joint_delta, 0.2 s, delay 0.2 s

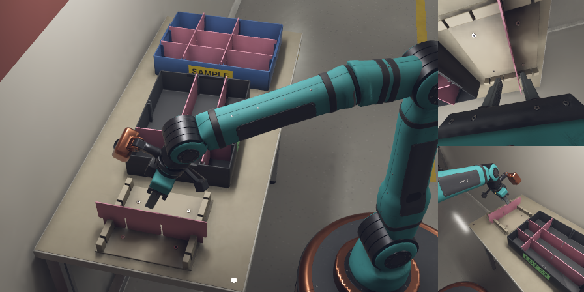R joints -25 -2 105 -11 56 30, 669 239 133, 38 -1 -92, 0 100 -1, 39. Camera 315 1070 1155, 16 -70 -69, -97 -23 0

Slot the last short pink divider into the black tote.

R489504496499500511500
